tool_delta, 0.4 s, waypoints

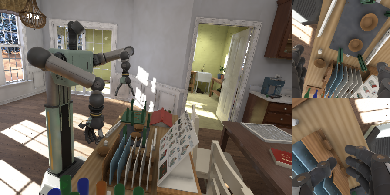R -240 486 788, -5 100 2, -87 -5 49, 15, tips 0 -17 145, 23 15 147, 0 15 147, -23 15 147. L -149 348 1311, 4 99 -15, 98 -1 19, 126, tips 0 76 145, 23 -74 147, 0 -74 147, -23 -74 147. Base. Camera 709, 2 27 96, 100 -9 0

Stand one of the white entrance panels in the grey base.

R499500500500500500501t500501500i500500500m500500500r500500500 L500500500t500500500i500501500m500500500r500501500 B510486625
